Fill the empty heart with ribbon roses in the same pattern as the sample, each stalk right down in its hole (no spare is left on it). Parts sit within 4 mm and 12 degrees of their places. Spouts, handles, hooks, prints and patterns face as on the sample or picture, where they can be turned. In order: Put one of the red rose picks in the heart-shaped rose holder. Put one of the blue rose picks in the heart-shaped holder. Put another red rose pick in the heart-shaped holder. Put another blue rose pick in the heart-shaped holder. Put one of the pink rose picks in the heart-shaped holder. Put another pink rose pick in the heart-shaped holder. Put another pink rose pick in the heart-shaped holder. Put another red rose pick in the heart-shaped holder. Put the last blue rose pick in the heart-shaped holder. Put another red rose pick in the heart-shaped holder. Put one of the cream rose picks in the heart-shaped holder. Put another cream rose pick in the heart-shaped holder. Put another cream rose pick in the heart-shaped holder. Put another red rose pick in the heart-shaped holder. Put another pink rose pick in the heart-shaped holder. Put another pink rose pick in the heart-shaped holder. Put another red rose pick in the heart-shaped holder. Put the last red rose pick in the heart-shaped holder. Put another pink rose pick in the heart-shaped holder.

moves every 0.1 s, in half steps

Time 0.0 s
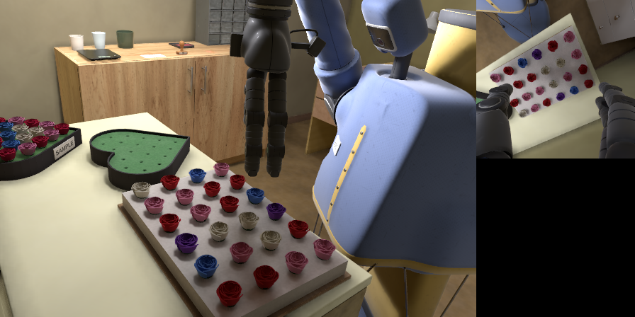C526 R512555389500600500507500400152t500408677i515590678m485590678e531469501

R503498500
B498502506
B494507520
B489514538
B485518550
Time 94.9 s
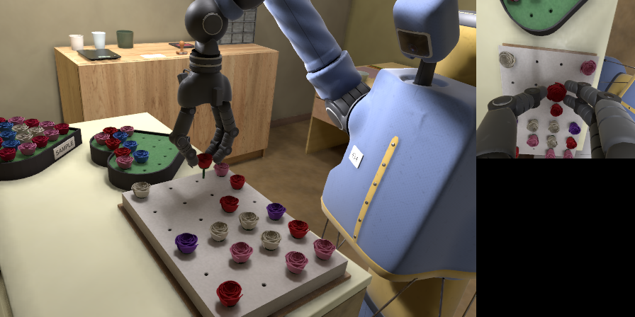C526 R488584430502600501579498561028t500474676i515525678m485525678e507477538

R420480543t500507498m500495498e502500525
R418490546i500494498m500494498e498504522
R416498545t500508498e494506516
R417500543e493508512
R426504540e490510510
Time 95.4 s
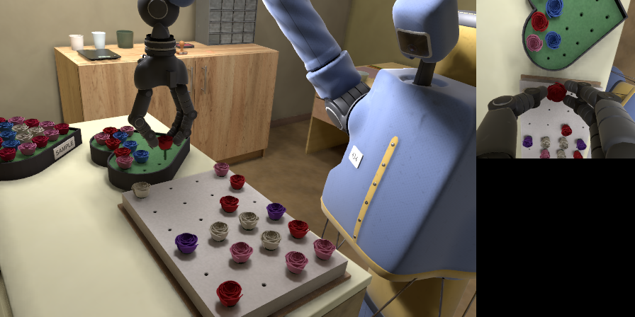C526 R465582443503600500579497561028t500475676i515525678m485525678e506477544

R438510534e486512507
R457514524
R474516512
R489510504
hold
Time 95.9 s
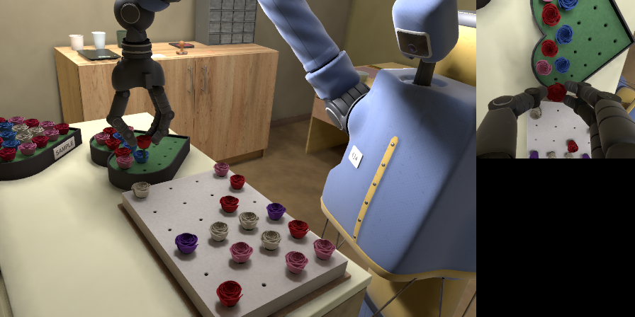C526 R453586449502600501579498561028t500475676i515525678m485525678e504480546

R503496500
hold
R503500500
R503514500502502501500
R502526501
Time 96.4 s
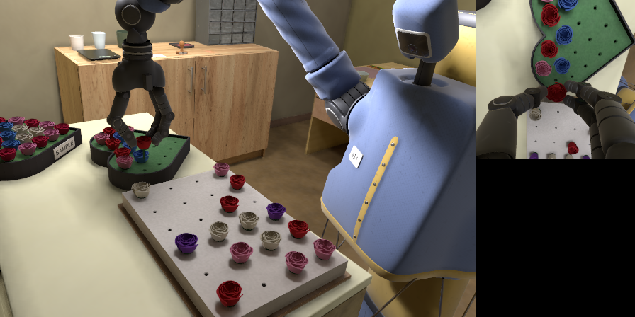C526 R453587449502600501580498560028t500475676i515525678m485525678e503480546

R500530500
R503528500
R504524498
R503522500
R501524498
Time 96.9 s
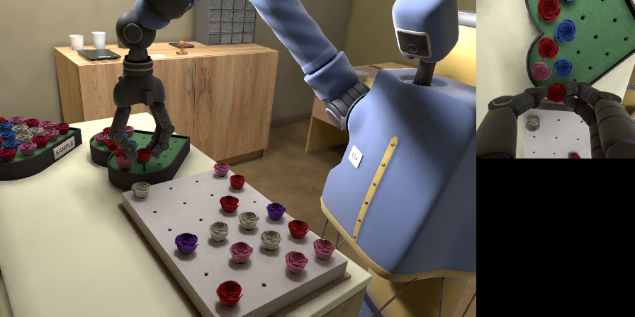C526 R453595449502600501580498560028t500475676i515525678m485525678e499484546

R501526498e487512497
R501522498
R503514500
R503508500
hold
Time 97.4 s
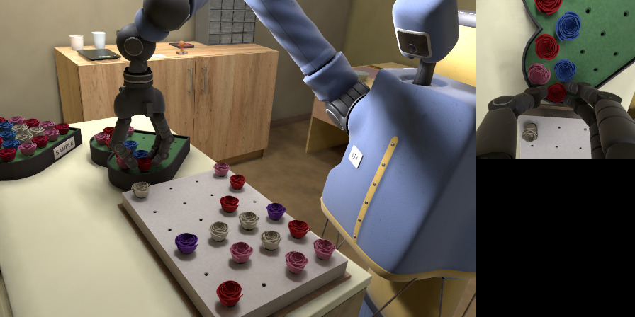C526 R453601449502600501580498560028t500475676i515525678m485525678e497486546

hold
Rt500506498i500496499m500496499
Rt500502500i500498500m500499500
R503496500t500499500i500501500m500501500
Rt500498500i500502500m500502500
Rt500497500i500503500m500503500
hold
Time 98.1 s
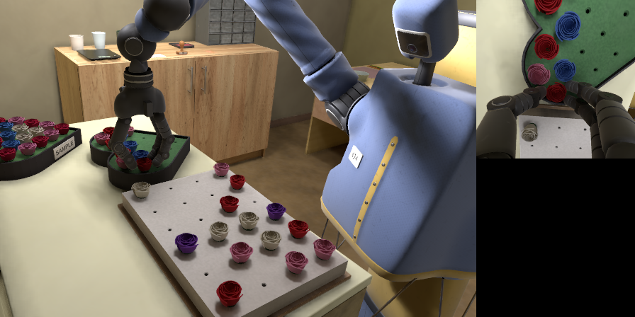C526 R453601449502600501580498560033t500472677i515527678m485527678e497486546

hold
hold
R503496497t500499500
R501488498
R501480498
R503466500
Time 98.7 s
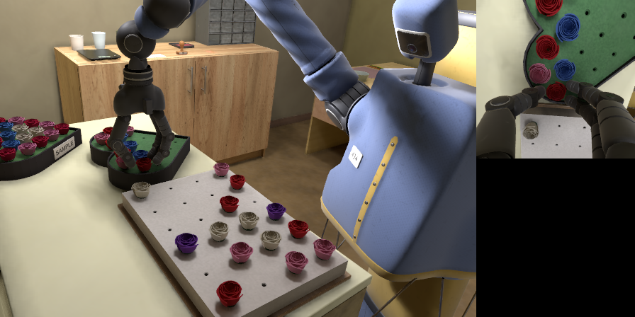C526 R453599449502600501580498560036t500470677i515528678m485528678e498485546

R504458495
R507456472
R512460445
R517472420e506490427
R518488409e501496418
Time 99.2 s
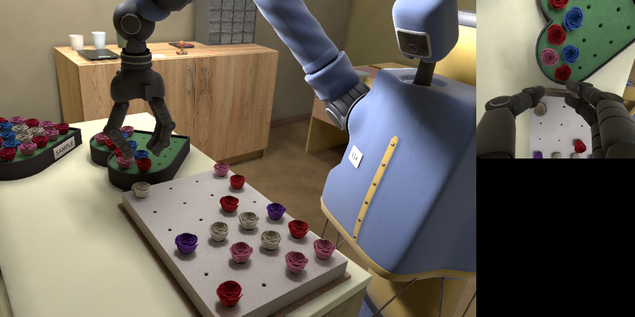C526 R455589439502600501580498560036t500470677i515528678m485528678e501481537

R519502412
R516510425
R511516446498500499500
R508516468
R506510487
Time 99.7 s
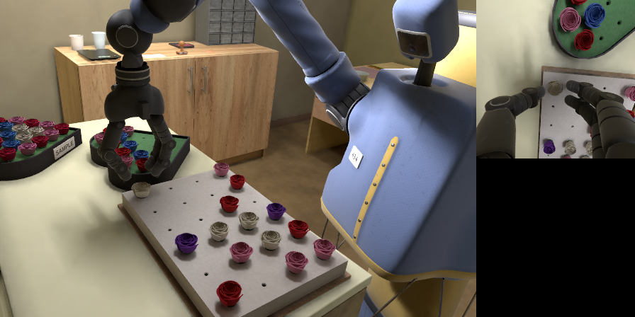C526 R458592421502600502580497560036t500470677i515528678m485528678e499483522

R504502495
hold
hold
R501512498
R501524498
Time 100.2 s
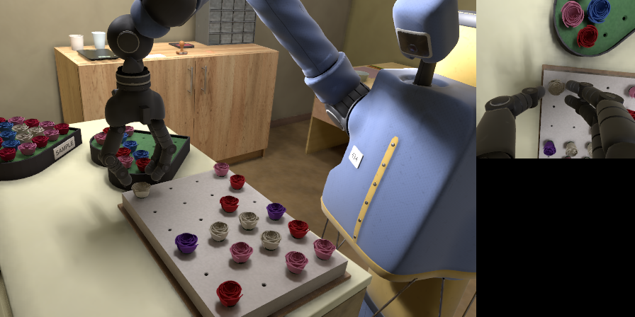C526 R458594421502600501580497560036t500470677i515528678m485528678e498484522

R501528498499500502500
R504524498
R503520500
R503514500
hold
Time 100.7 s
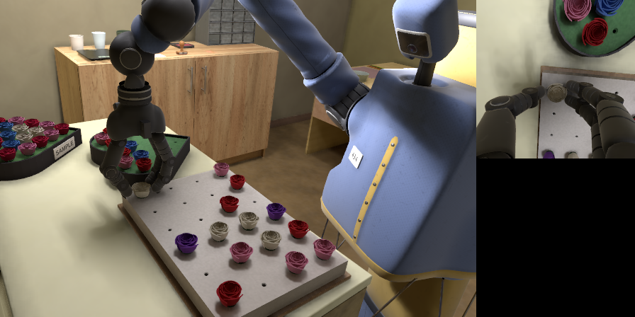C526 R458600421502600501580498560036t500470677i515528678m485528678e495488522

hold
hold
R501498498t500506500i500495500m500495500
hold
Rt500506500i500495500m500495500
Rt500502499i500499499m500499499
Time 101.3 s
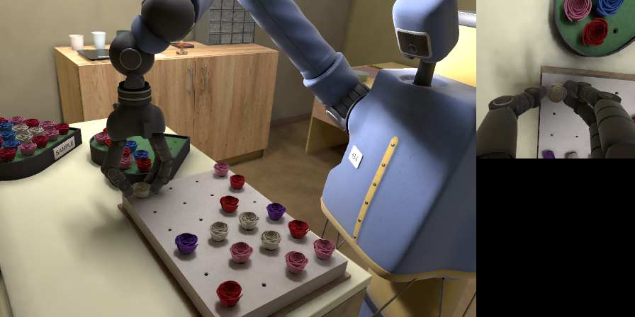C526 R458600421502600501580498560029t500474677i515525679m485525679e495488522

Rt500505498i500497499m500497499
Rt500508497i500494498m500494498
Rt500509497i500493498m500493498
hold
R503492500
R503482500
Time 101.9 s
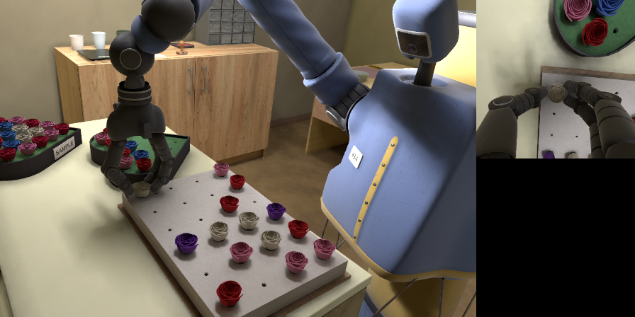C526 R458600421502600501580498560028t500475676i515525678m485525678e495488522

R503466497e516484493
R503454497
R502446510
R499438530
R493442556
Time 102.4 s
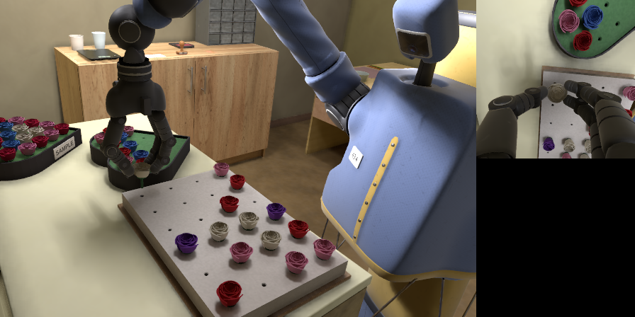C526 R458588424501600501580499560028t500475676i515525678m485525678e501482525

R489456579
R488474594e518486572
R487486601
R487494601
R484498601503500500500
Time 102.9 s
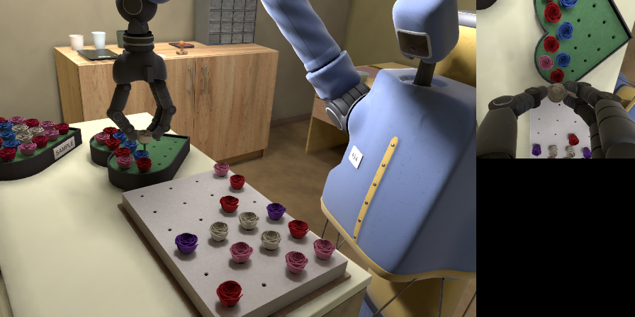C526 R454581449502600500580499560028t500475676i515525678m485525678e506479547

R486502595e514502568
R490506588e513502563
R492510569
R494516545
R498514522
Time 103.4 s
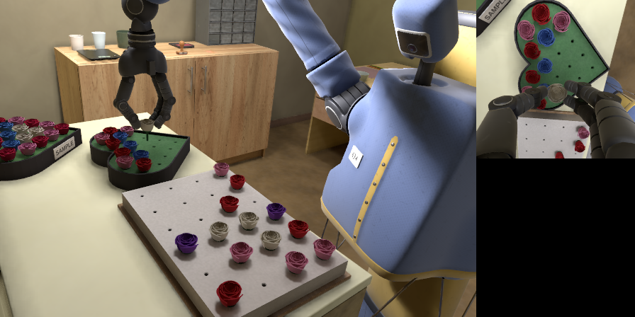C526 R451585470502600500580498560028t500475676i515525678m485525678e508480563

R501504508
hold
hold
hold
R501516498
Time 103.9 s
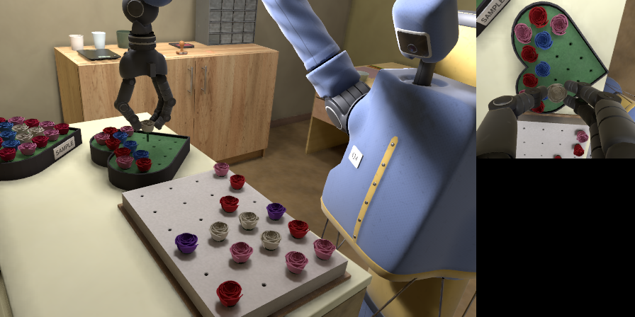C526 R451585471502600501580498560028t500475676i515525678m485525678e508480564

R501532498
R501534498
R503528497
R503524497
R501522498
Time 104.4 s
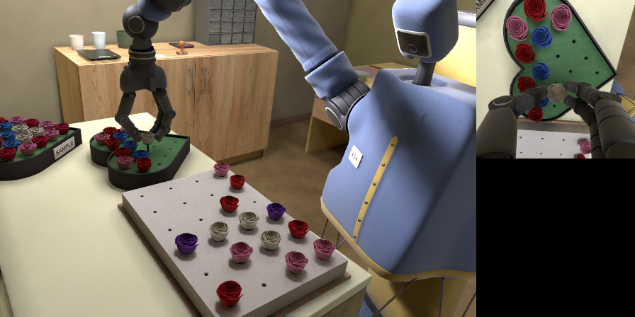C526 R451594471502600501580498560028t500475676i515525678m485525678e504484564

R503524500e489510501
R503526500
R503520500
R501516498
hold
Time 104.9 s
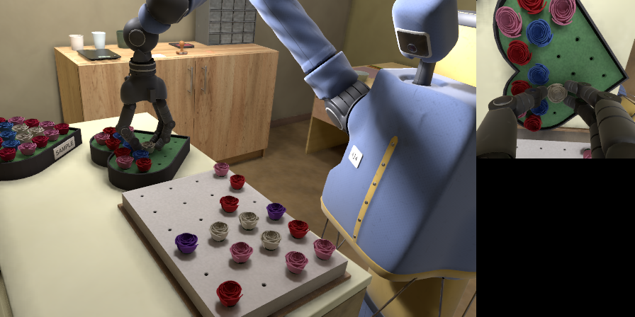C526 R451601471502600501580498560028t500475676i515525678m485525678e501487565

hold
hold
hold
Rt500504499i500497499m500497499
Rt500499500i500499500m500499500
Rt500498500i500502500m500502500
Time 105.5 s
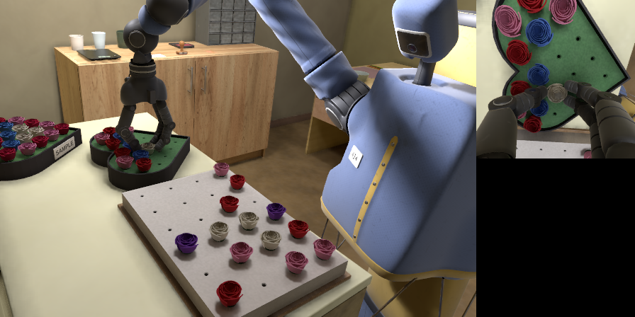C526 R451601471502600501580498560029t500474677i515525678m485525678e501487565

Rt500498500i500503500m500503500
Rt500498500i500503500m500503500
hold
Rt500498500
hold
R503492500
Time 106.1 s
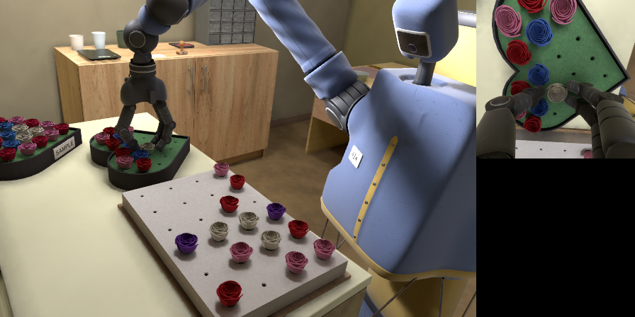C526 R451601471502600501580498560036t500470677i515528678m485528678e501487565

R503484500
R501474498
R501462498
R510452488500498500500
R523446469500496500500
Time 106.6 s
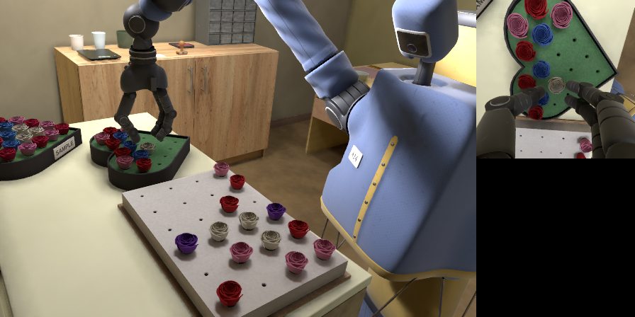C526 R452592469502600501579498561036t500470677i515528678m485528678e504484564

R535452446502494501500e517474457
R547466425502494501500e510476444
R554482412500494500500e500486440
R555492411498494499500e493494442
R557498412498494499500
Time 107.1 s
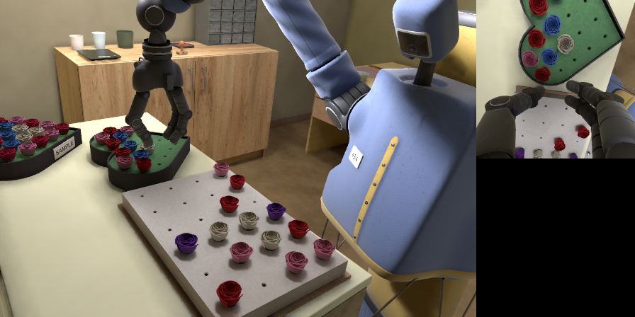C526 R464586448501600502576498565036t500470677i515528678m485528678e507478550

R557498412
R555498411500496500500
R555498411500494500500e496498432
R558500411498494499500e499498432
R557498412498494499500e499500432
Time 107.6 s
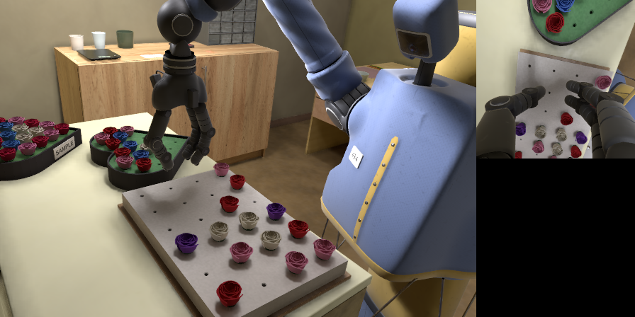C526 R479586424501600502573498569036t500470677i515528678m485528678e507477531

R557498412498494499500e500504430
R555498411498494499500e502504429
R554502412498494499500e504506426
R555502411499494502500
R555510418499494502500
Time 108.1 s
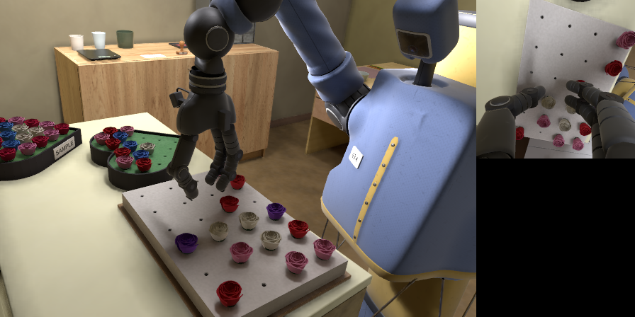C526 R494586400501600502568498573036t500470677i515528678m485528678e509477510

R548518426498494499500
R536526444498496499500
R521526465498496499500
R511520483498496499500
hold
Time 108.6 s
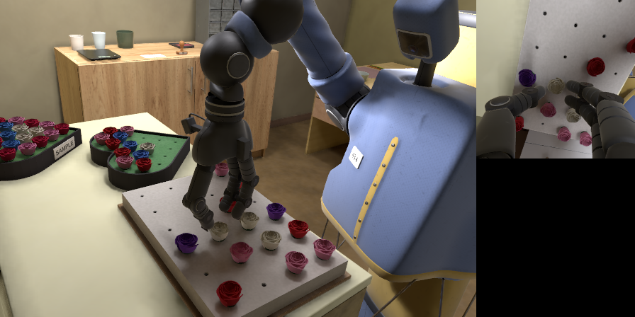C526 R500593389502600502565497576036t500470677i515528678m485528678e508480497

hold
R502498501499500502500
R503498500
hold
R501504498
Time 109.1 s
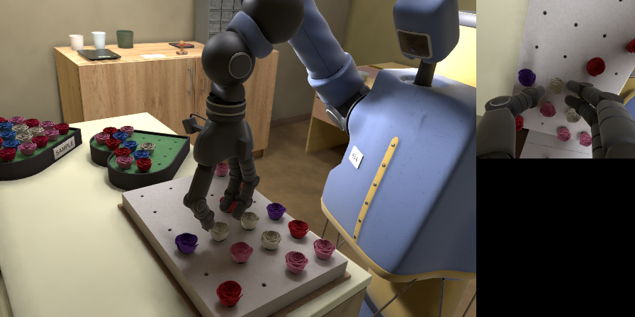C526 R500593389501600501565498576036t500470677i515528678m485528678e508481498

R500516500
R502524501
R503526500
R503522500e494508492
R501516498
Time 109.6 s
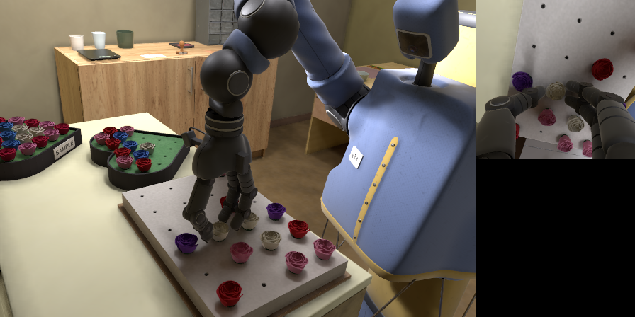C526 R500599390501600501565498576036t500470677i515528678m485528678e506483497

R503508500
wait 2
R501498498
hold
Rt500505500i500495500m500495500
hold
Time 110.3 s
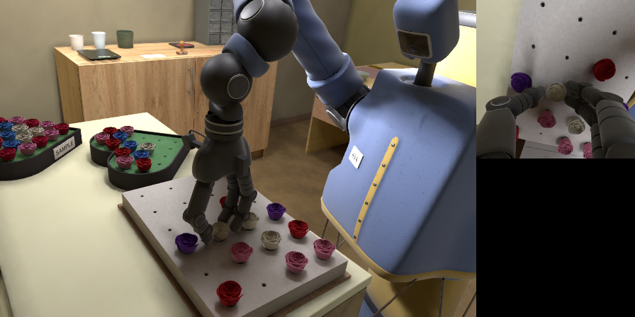C526 R500600390501600501565498576032t500472677i515526678m485527678e505483497

Rt500505500i500495500m500495500
Rt500502499i500499499m500499499
Rt500505498i500497499m500497499
Rt500508497i500495498m500494498
R503492500t500508497i500494498m500493498
R503482500
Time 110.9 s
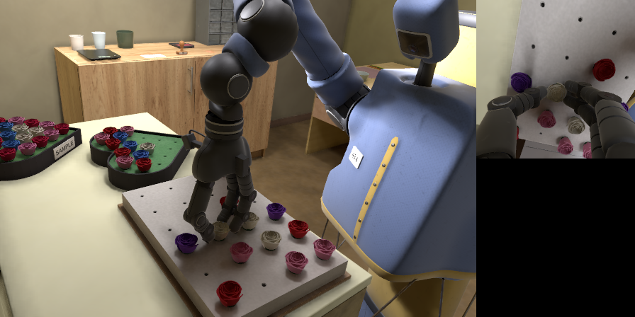C526 R500600390501600501565498576029t500474676i515525678m485526678e505483497

R501468498
R501456498
R498444506
R488434521502502501500
R473436545502504501500
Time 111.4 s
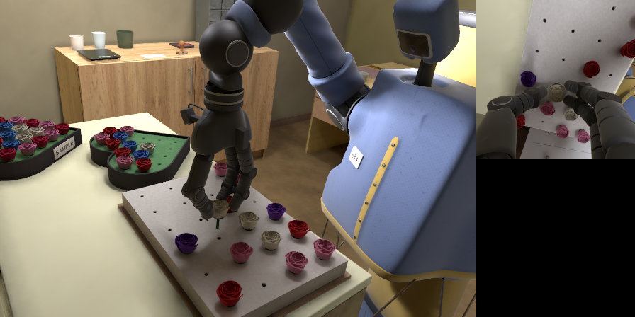C526 R498587392501600501566498575029t500474676i515525678m485526678e510478501

R460450568500506500500
R450466583500506500500e500484575
R445482589e499490574
R445492589502504501500e494496573
R445496589502506501500e491500570
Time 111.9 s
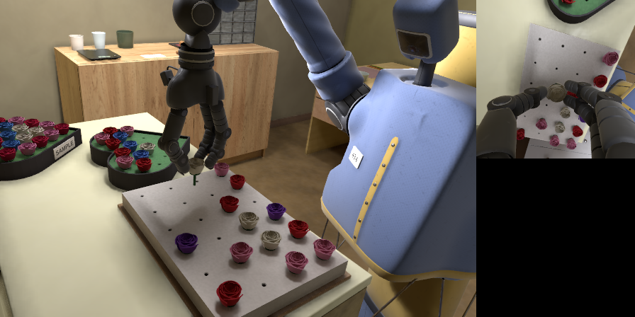C526 R485579414501600501569499572029t500474676i515525678m485526678e511474522

R445498589503506500500e492502569
R445498589503504500500e496504567
R445496589502504501500e499504567
R445496589502506501500e501504565
R445498589502506501500e500504562
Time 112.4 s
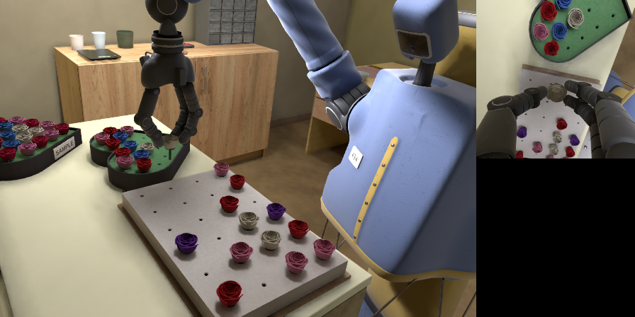C526 R469579439502600501573498569029t500474676i515525678m485526678e510475542

R443498591502506501500e501506558
R445496589e503506557
R445496589502504501500e504508552
R445496589502506501500e505508548
R445498589502506501500e503510547
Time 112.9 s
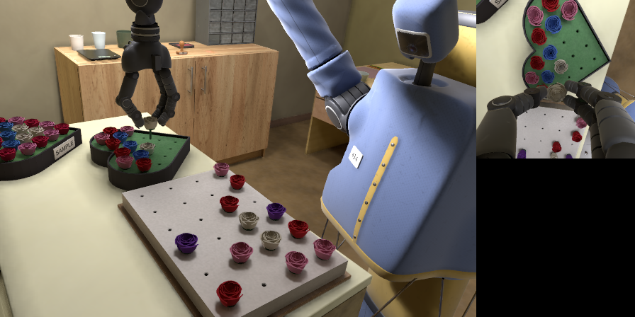C526 R453579464502600500576498565029t500474676i515525678m485526678e511477558

R448504584502504501500e500510541
R451512579502506501500
R462518562502506501500
R478524539502504501500
R492518516502504501500
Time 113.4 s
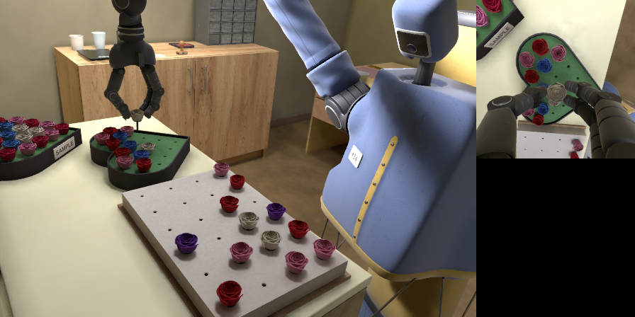C526 R441584483502600500579498561029t500474676i515525678m485526678e510481569

R497506503
R501498498
R504498498502500501500
hold
R501508498
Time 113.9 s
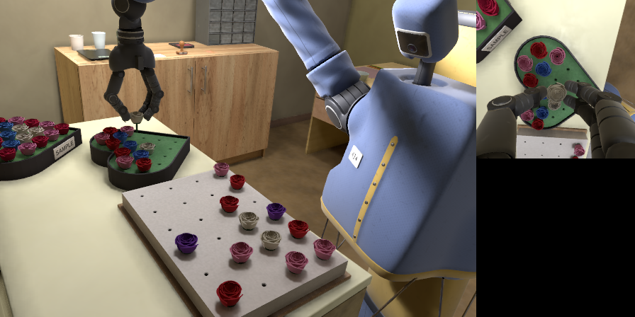C526 R441585484501600501580498560029t500474676i515525678m485526678e509481569

R501526498
R503536500
R503532500
R504524498
R503522497
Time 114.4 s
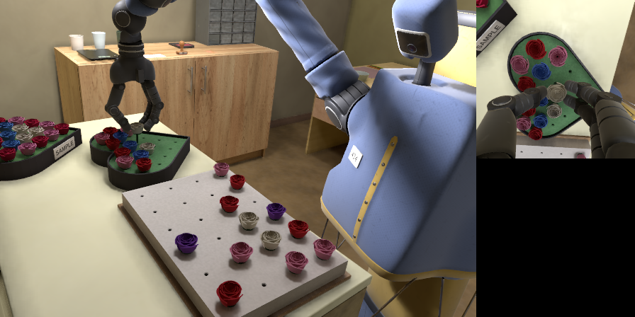C526 R441593484502600501580498560029t500474676i515525678m485526678e506485571

R501522498e474530510
R501524498e470536514
R500524500e477528509
R501518498e483518504
R504510498
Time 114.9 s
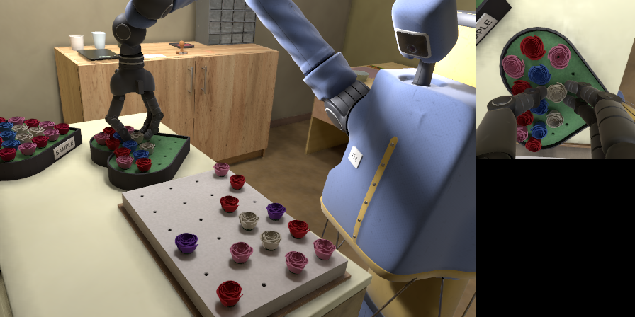C526 R441600484502600501580498560029t500474676i515525678m485525678e501491573

hold
hold
hold
Rt500503499i500497499m500496499
Rt500501500i500499500m500499500
Rt500499500i500502500m500502500
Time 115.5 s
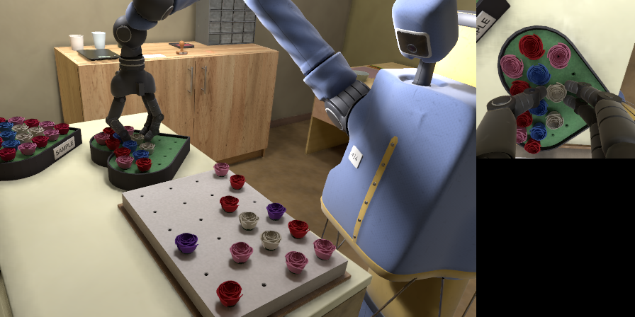C526 R441601484501600501580498560030t500473676i515525678m485526678e500491573

Rt500498500i500503500m500503500
Ri500502500m500502500
hold
R501492498
R503484500
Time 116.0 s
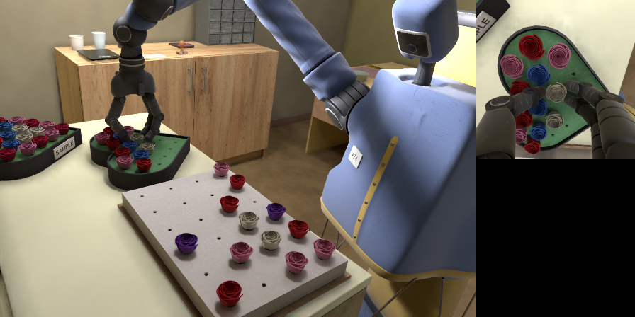C526 R441601484501600501580498560034t500471676i515527678m485528678e500491573

R503472500t500499500i500501500
R501460498
R510450488
R527444470
R546450450e517472467
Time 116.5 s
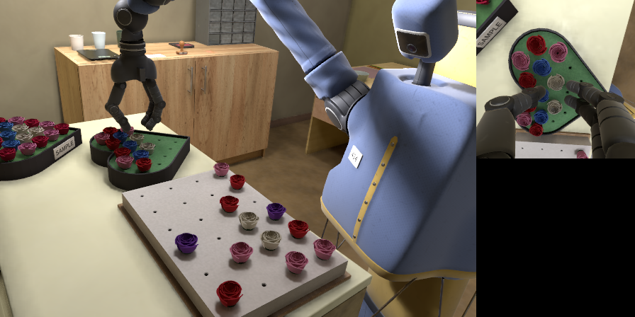C526 R443590481501600501580499560036t500470676i515528678m485528678e504487571

R562464432e512474461
R569478420e502484460
R572492416e493492458
R572498419e492496457
R572498419e490496455
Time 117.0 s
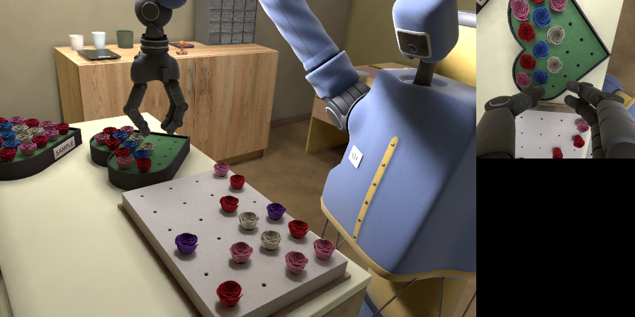C526 R461585461501600502580498560036t500470676i515528678m485528678e506481559

R573498418e490496453
R574498416e491498448
R574500416e491498445
R573500418e492498444
R573500418e494498441
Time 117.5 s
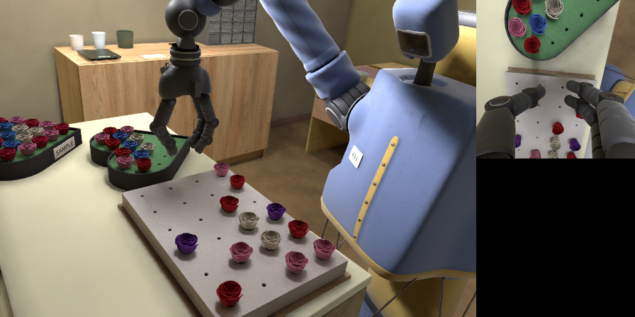C526 R480585438501600502580498560036t500470676i515528678m485528678e505478544

R573500418
R572498416
R570498418
R572500419e502500432
R573502418e506500430
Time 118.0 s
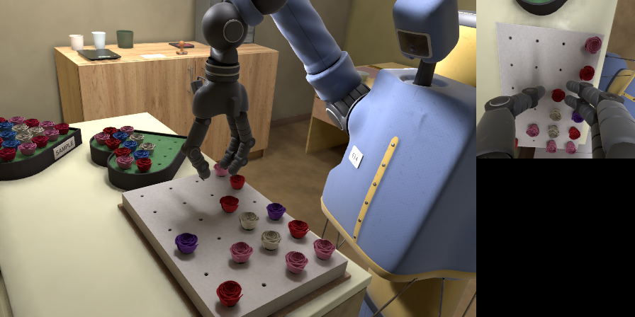C526 R499586416501600502580498560036t500470676i515528678m485528678e506477524

R569510422e502506429
R562520432e495514434
R547528446e489518447
R530530467e486520467
R516522484e486516486
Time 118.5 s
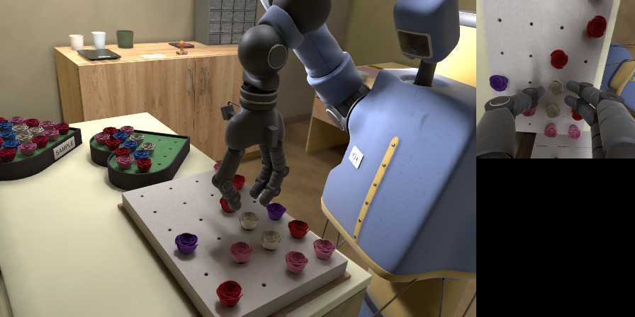C526 R513591400501600502580498560036t500470676i515528678m485528678e506480507

R507510495e490508497
hold
hold
hold
hold
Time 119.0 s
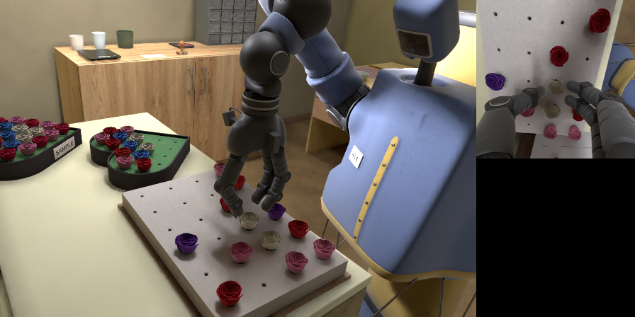C526 R514593399501600501580498560036t500470676i515528678m485528678e505480507

R501508498
R500520497501500498500
R500526497
R503524497
R504518498
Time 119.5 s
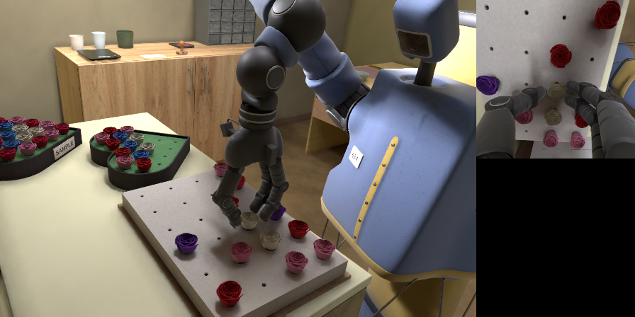C526 R513599399502600502580497560036t500470676i515528678m485528678e502483505

R503512500
R503506500
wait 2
R501498498
Rt500504500i500496500m500496500
Rm500495500
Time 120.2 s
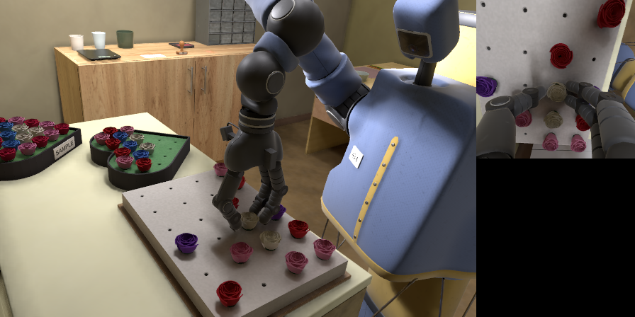C526 R513600399502600502580497560032t500472676i515527678m485526678e501484505

Rt500505500i500496500m500495500
Rt500499500i500495500m500500499
Rt500502499i500499499m500498499
Rt500505498i500497499m500496499
Rt500507498
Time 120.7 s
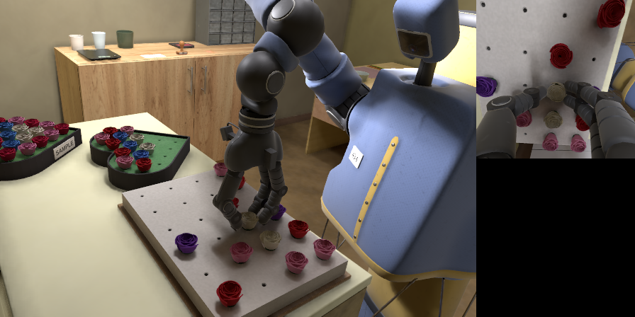C526 R513600399502600502580497560029t500473676i515525678m485525678e501484505

R503488500m500496499
R503476500t500505499
R503460500i500496499
R500450500m500495499e523478513
R489438514500500500500e525472529
